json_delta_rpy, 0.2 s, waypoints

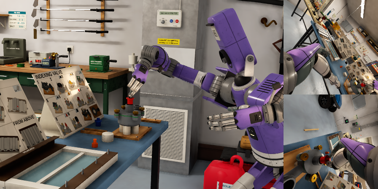R 550 -207 1063, 48 -18 -86, 34 94 0, 4, tips 15 34 124, 16 60 125, 7 44 67, -10 41 60. L 421 284 1081, 33 -93 -18, -92 -36 17, 96, tips 15 12 123, 21 -106 124, 4 -106 125, -13 -107 122. Base. Camera 1173 1318 1373, -40 -90 -18, -92 40 3

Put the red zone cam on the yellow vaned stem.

{"right": {"position": {"x": -0.3, "y": -1.0, "z": -10.5}, "rotation": {"roll": -0.3, "pitch": -0.1, "yaw": 0.4}, "grip": 0.00, "thumb": {"thumb_x": 0.1, "thumb_y": 4.2, "thumb_z": -1.0}, "index": {"index_x": 0.1, "index_y": -3.1, "index_z": -1.0}, "middle": {"middle_x": 0.0, "middle_y": 0.0, "middle_z": 0.8}, "ring": {"ring_x": 0.0, "ring_y": 0.0, "ring_z": 0.1}}, "left": {"position": {"x": -0.1, "y": -0.1, "z": -0.1}}, "base": {"forward": 0.3, "left": 0.0, "turn_left": 0.0}}
